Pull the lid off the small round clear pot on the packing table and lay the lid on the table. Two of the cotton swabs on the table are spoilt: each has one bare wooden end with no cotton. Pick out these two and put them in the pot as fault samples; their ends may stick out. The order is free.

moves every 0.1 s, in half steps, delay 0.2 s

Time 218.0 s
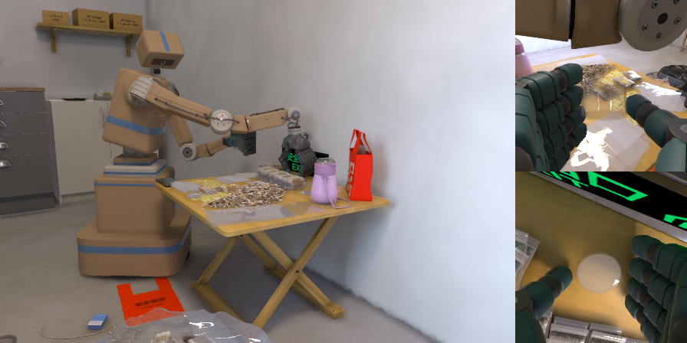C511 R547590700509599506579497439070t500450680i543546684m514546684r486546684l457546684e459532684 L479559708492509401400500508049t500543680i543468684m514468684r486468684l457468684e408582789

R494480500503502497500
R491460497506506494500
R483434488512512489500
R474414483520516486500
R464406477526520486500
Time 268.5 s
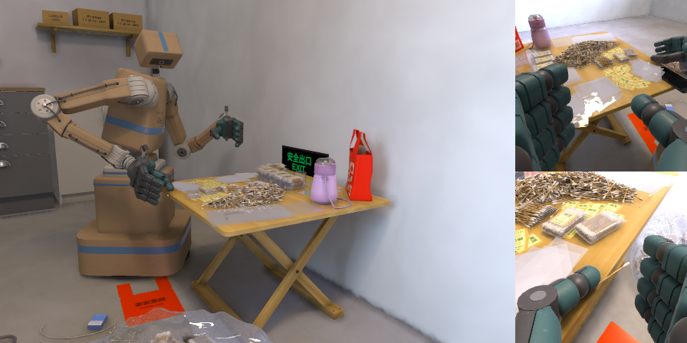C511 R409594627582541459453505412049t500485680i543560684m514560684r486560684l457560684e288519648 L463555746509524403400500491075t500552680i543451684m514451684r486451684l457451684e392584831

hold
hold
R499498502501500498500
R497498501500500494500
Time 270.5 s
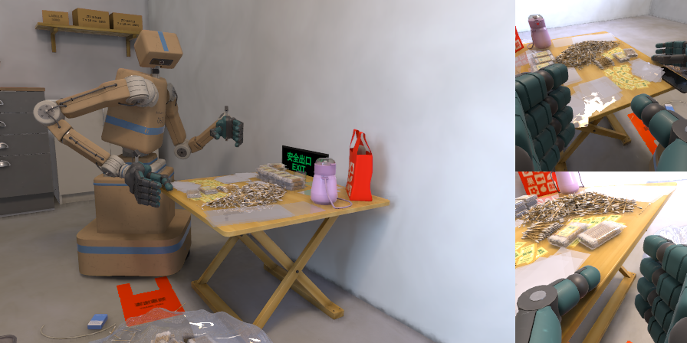C511 R408595627588525461456519412049t500485680i543560684m514560684r486560684l457560684e286525657 L463555746509524403400500491075t500552680i543451684m514451684r486451684l457451684e392584831

hold
R488494492502502501500
R474492478506504500500
R454494461512506502500
R439506449518508504500
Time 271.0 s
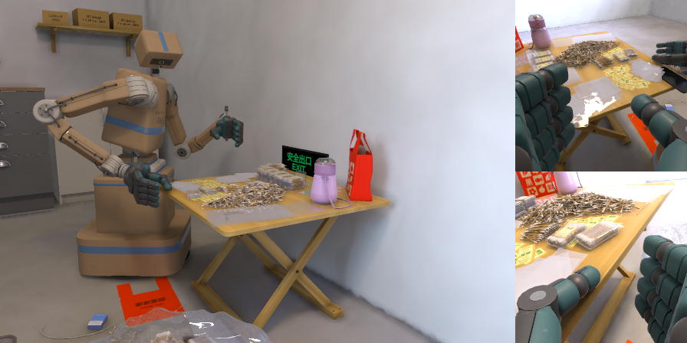C511 R407595626588526460455520413049t500485680i543560684m514560684r486560684l457560684e286524656 L463555746509524403400500491075t500552680i543451684m514451684r486451684l457451684e392584831

R442534448523508506500
R453562454527510507500
R468580463527510507500
R481590474525510509500
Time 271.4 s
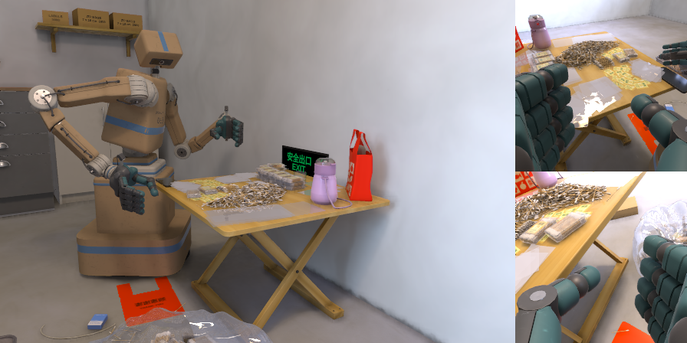C511 R395600615585535461450531419049t500485680i543560684m514560684r486560684l457560684e289510643 L463555746509524403400500491075t500552680i543451684m514451684r486451684l457451684e392584831

R491594482525508509500
R498594489527508507500
R506596494527510507500
R513594498526510509500
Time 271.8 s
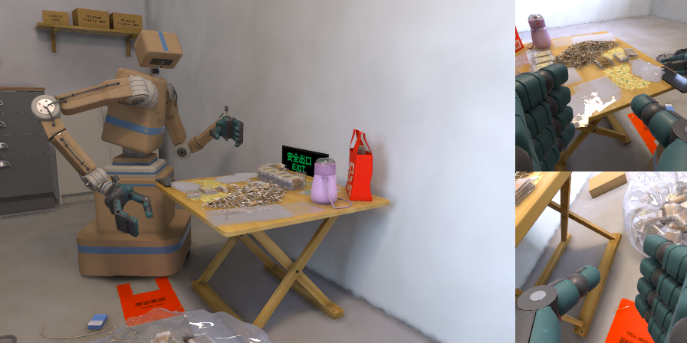C511 R392621609580547464443544431049t500485680i543560684m514560684r486560684l457560684e291520641 L463555746509524403400500491075t500552680i543451684m514451684r486451684l457451684e392584832

R518594504530512511500
R519592507531512509500
R521592507531512509500
R522594504532514511500
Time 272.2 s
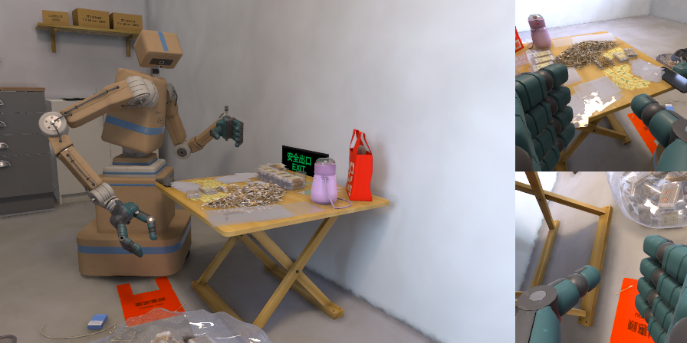C511 R396643610575558469435555447049t500485680i543560684m514560684r486560684l457560684e297536643 L463555746509524403400500491075t500552680i543451684m514451684r486451684l457451684e392584832

R519592500531514513500
R513590494529512514500
R508586490527512514500
R508580488525512513500
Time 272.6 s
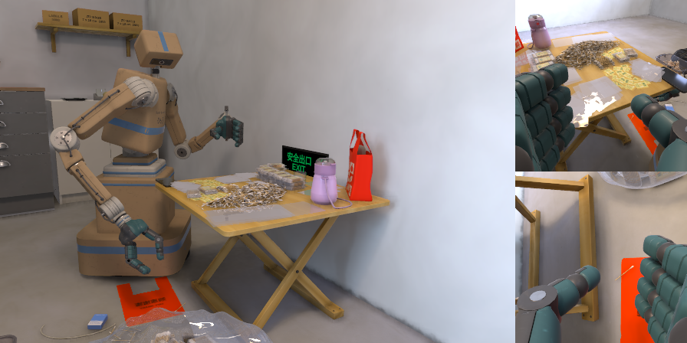C511 R401664611568570477427560468049t500485680i543560684m514560684r486560684l457560684e307550643 L463555746509524403400500491075t500552680i543451684m514451684r486451684l457451684e392584832

R508578488524512515500
R512582489526514517500
R513580492526516517500
R517576495526516517500
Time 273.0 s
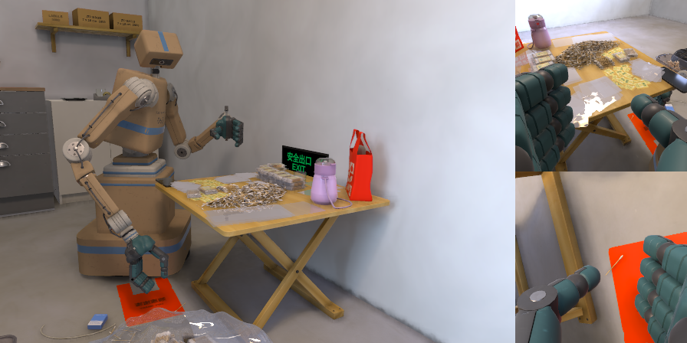C511 R405682610559580487419557488049t500485680i543560684m514560684r486560684l457560684e319561641 L463555746509524403400500491075t500552680i543451684m514451684r486451684l457451684e392584832

R516560497520512515500
R511538500511508512500
R504520499504504508500
R500506500501502503500
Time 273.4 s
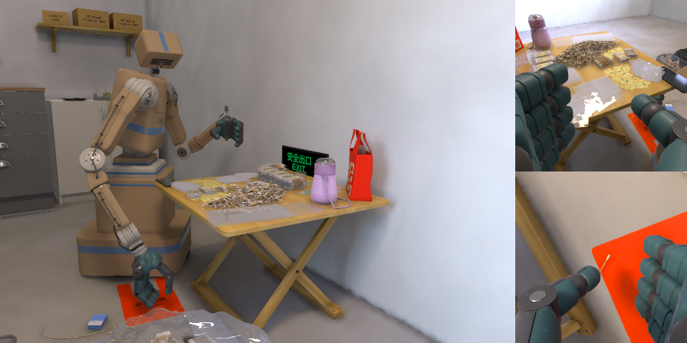C511 R409698610548588496413548507049t500485680i543560684m514560684r486560684l457560684e337572640 L463555746509524403400500491075t500552680i543451684m514451684r486451684l457451684e392584832

hold
R498496499
Rt500494500i500496500m500496500r500496500l500496500
Rt500491499i500487500m500487500r500487500l500487500
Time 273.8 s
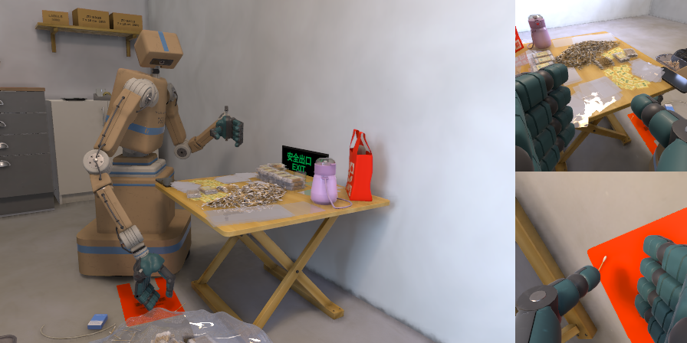C511 R409699610547588496412547508049t500485680i543560684m514560684r486560684l457560684e339573640 L463555746509524403400500491075t500552680i543451684m514451684r486451684l457451684e392584832

Rt500490499i500489500m500489500r500489500l500489500
Rt500489500i500487500m500487500r500487500l500487500
R500496500t500488501i500487499m500487499r500487499l500487499
Rt500487501i500488499m500488499r500488499l500488499
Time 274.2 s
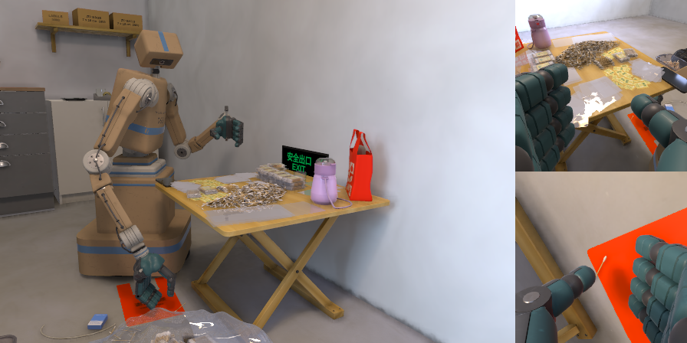C511 R409699610547588496412547508046t500478680i543550684m514550684r486550684l457550684e339573640 L463555746509524403400500491075t500552680i543451684m514451684r486451684l457451684e392584832

Rt500487500i500488498m500488498r500488498l500488498
Rt500489500i500488498m500488498r500488498l500488498
Ri500488498m500488498r500488498l500488498
Ri500489498m500489498r500489498l500489498
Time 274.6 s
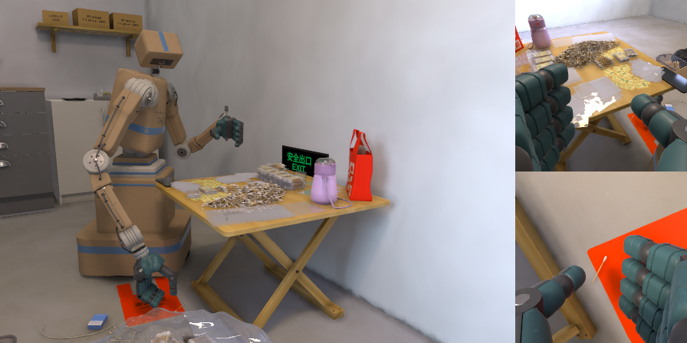C511 R409699610547588496412547508044t500463680i543533682m514533682r486533682l457533682e339573640 L463555746509524403400500491075t500552680i543451684m514451684r486451684l457451684e392584832

Ri500490498m500490498r500490498l500490498
Ri500491498m500491498r500491498l500491498
Ri500491498m500491498r500491498l500491498
Ri500492498m500492498r500492498l500492498
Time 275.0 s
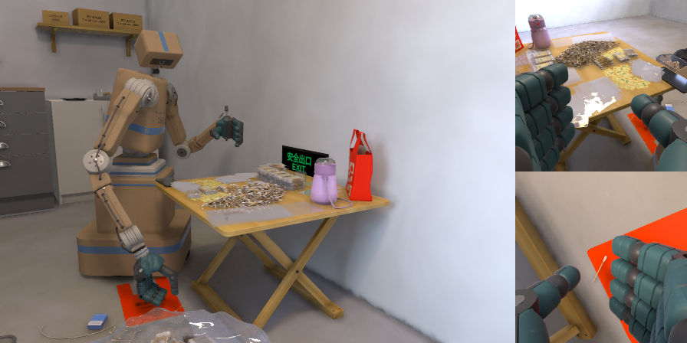C511 R409699610547588496412547508036t500459680i543522680m514522680r486522680l457522680e339573640 L463555746509524403400500491075t500552680i543451684m514451684r486451684l457451684e392584832

Ri500492498m500492498r500492498l500492498
Ri500492498m500492498r500492498l500492498
R502496501i500492498m500492498r500492498l500492498
Ri500492498m500492498r500492498l500492498
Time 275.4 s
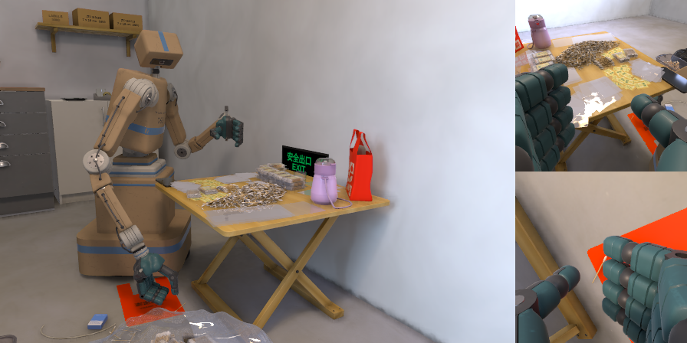C511 R409699610547588496412547508026t500459680i543512678m514512678r486512678l457512678e339573640 L463555746509524403400500491075t500552680i543451684m514451684r486451684l457451684e392584832

Ri500492498m500492498r500492498l500492498
Ri500492498m500492498r500492498l500492498
Ri500494498m500494498r500494498l500494498
R500500500
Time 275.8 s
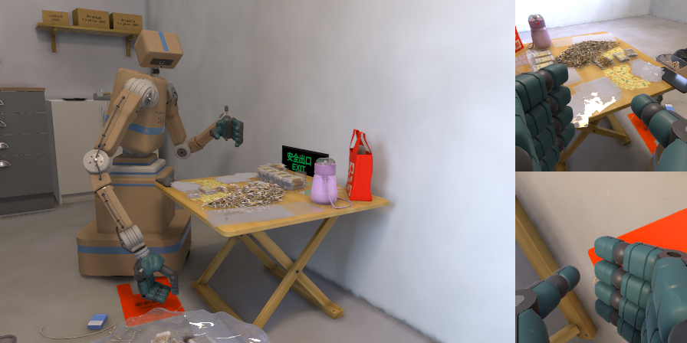C511 R409699610547588496412547508017t500459680i543502675m514502675r486502675l457502675e339573640 L463555746509524403400500491075t500552680i543451684m514451684r486451684l457451684e392584832

R501506503500504500500
R504512506500510500500
R506522508500516500500
R506530513499518502500
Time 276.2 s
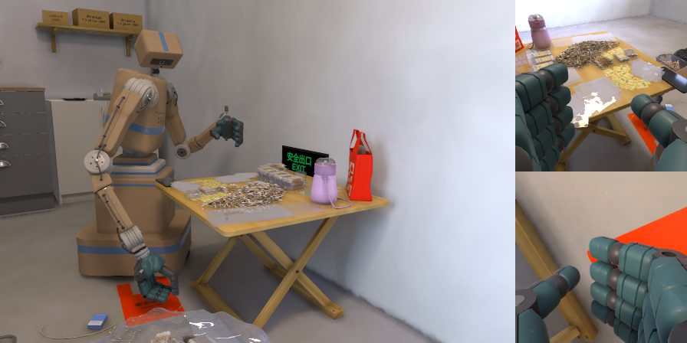C511 R410701610546588494412547511012t500459680i543498674m514498674r486498674l457498674e340574641 L463555746509524403400500491075t500552680i543451684m514451684r486451684l457451684e392584832

R506532513499520502500
R507530511500518500500
R504524508499514502500
R504514506499510502500
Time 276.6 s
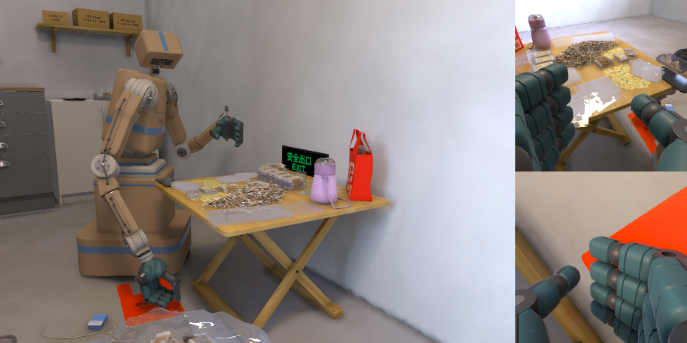C511 R411708613545589488414546523012t500459680i543498674m514498674r486498674l457498674e346579646 L463555746509524403400500491075t500552680i543451684m514451684r486451684l457451684e392584832

R501504503
hold
R498498499
hold
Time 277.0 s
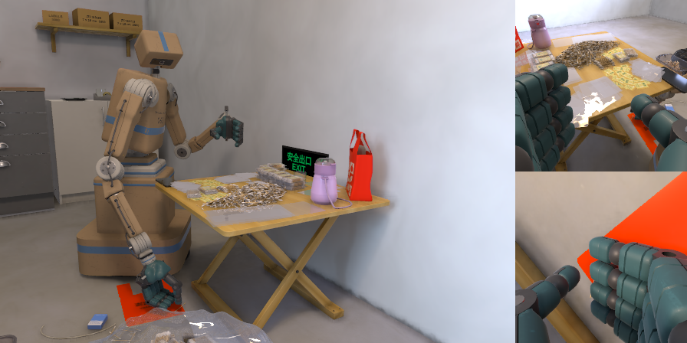C511 R412710614543589486415546527012t500459680i543498674m514498674r486498674l457498674e348580648 L463555746509524403400500491075t500552680i543451684m514451684r486451684l457451684e392584832

hold
R498498499
R498502499
R500504500
R500504500
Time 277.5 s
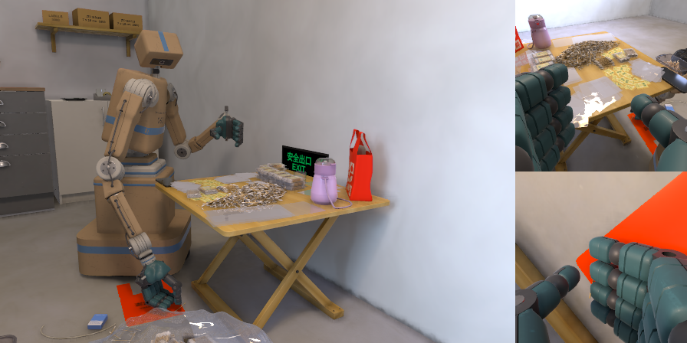C511 R411711614543589486415545527012t500459680i543498674m514498674r486498674l457498674e348580648 L463555746509524403400500491075t500552680i543451684m514451684r486451684l457451684e392584832

R500506500
R502506501
R500506500
R498506499
